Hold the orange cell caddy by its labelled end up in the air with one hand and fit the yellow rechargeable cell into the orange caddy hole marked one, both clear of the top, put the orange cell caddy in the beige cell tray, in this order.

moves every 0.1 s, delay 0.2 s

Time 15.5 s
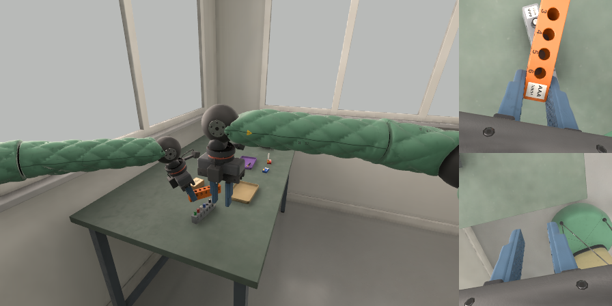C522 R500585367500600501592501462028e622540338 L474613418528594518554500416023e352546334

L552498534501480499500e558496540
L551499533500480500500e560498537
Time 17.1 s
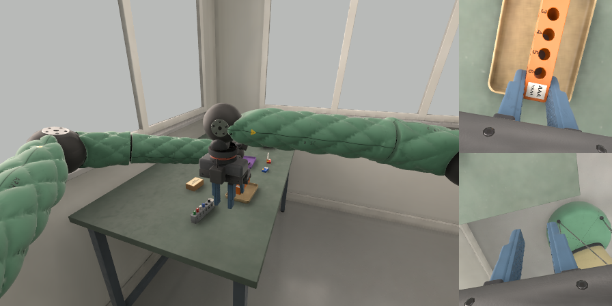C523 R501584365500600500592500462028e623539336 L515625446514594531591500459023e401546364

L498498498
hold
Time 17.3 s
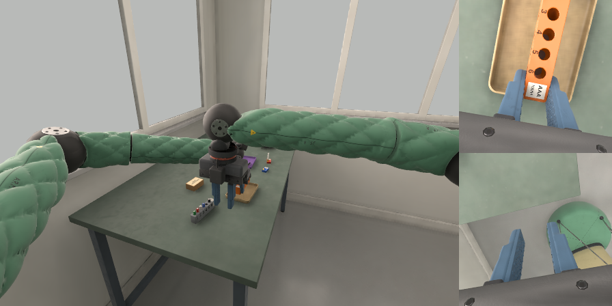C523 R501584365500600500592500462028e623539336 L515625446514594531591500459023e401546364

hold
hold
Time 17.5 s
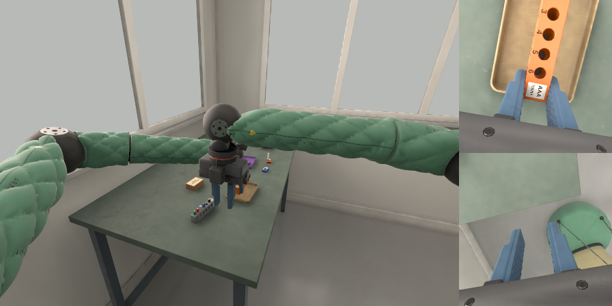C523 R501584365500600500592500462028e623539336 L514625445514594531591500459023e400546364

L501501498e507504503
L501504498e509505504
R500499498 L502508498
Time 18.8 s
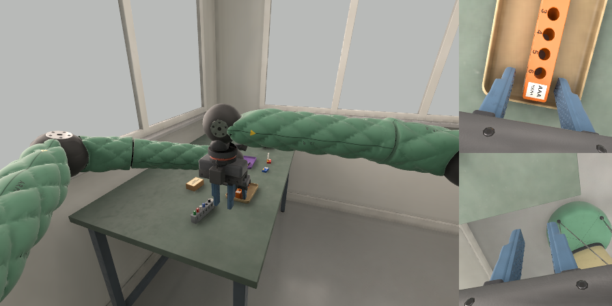C523 R501585365500600500592500462028e623539337 L515632445514594531591500459046e401548365

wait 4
L501498498
hold
hold
hold
L500492497
L499483494
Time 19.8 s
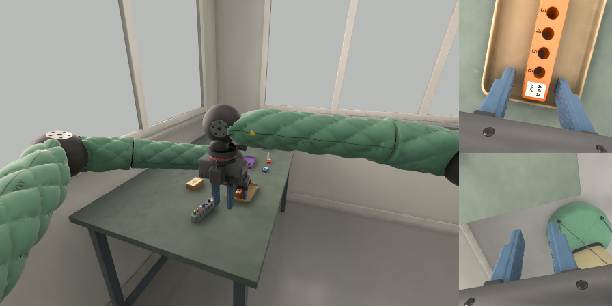C523 R501585364500600500592500462028e623539337 L515632445514594531591500459046e401548365

L496468489e496487497
L494457485e493481495
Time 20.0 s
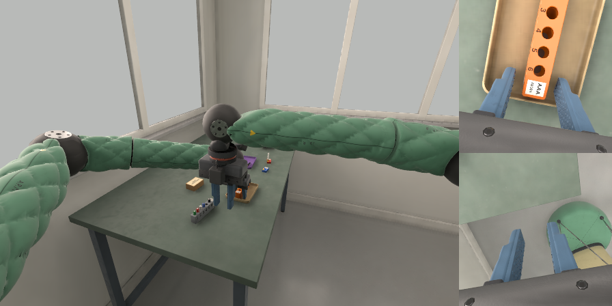C523 R501585364500600500592500462028e623539336 L515629444514594531591500459046e400547364

L494450483e491482494
L495453483e492484494
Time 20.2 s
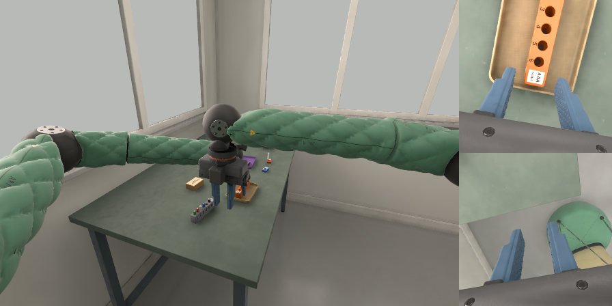C523 R501585364500600500592500462028e623539336 L513620441514594531591500459046e397542362

L495463488
L498476492
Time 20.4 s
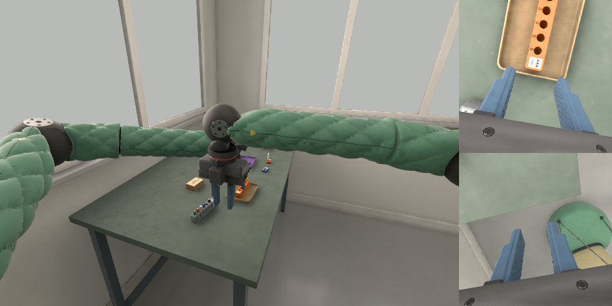C523 R501585364500600500592500462028e623539337 L512611438514594532591500459046e394537361

L499489495
L500495498
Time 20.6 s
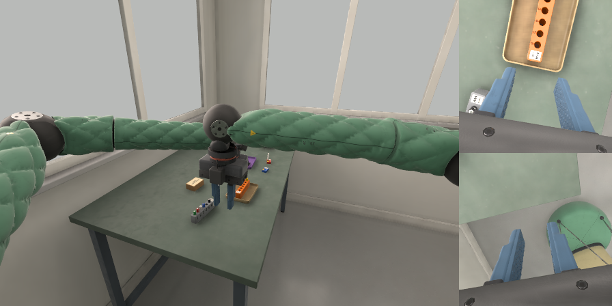C523 R501585365500600500592500462028e623539337 L511606437514594531591500459046e393535360

hold
hold
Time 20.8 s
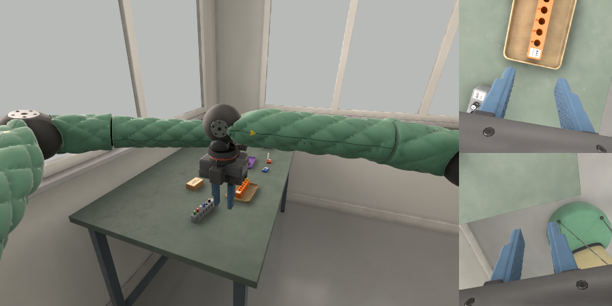C523 R501585365500600500592500462028e623539337 L511605436514594531591500459046e393535360

hold
hold
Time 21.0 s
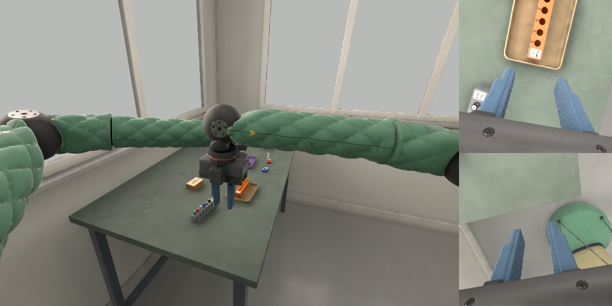C523 R501585365500600500592500462028e623539337 L511605436514594531591500459046e393535359

hold
hold
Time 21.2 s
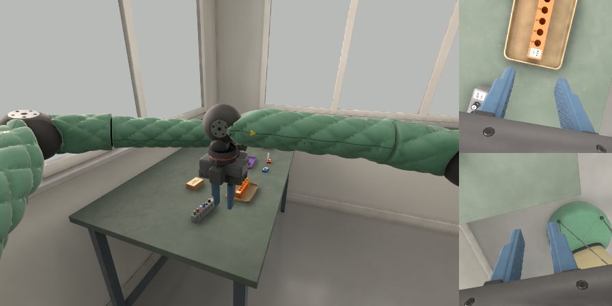C523 R501585365500600500592500462028e623539337 L511605436514594531591500459046e393535359

hold
hold
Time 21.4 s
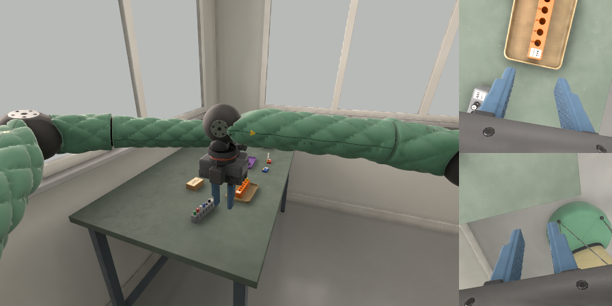C523 R501585365500600500592500462028e623539337 L511605436514594531591500459046e393535359

hold
hold
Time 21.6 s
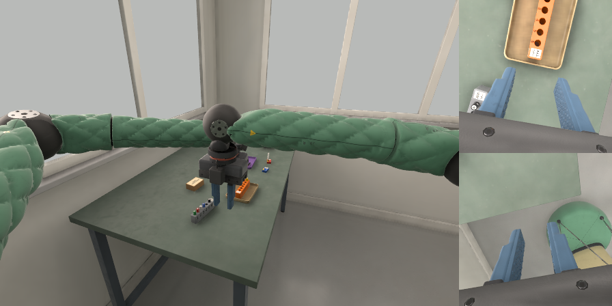C523 R501585365500600500592500462028e623539337 L511605436514594531591500459046e393535359

done
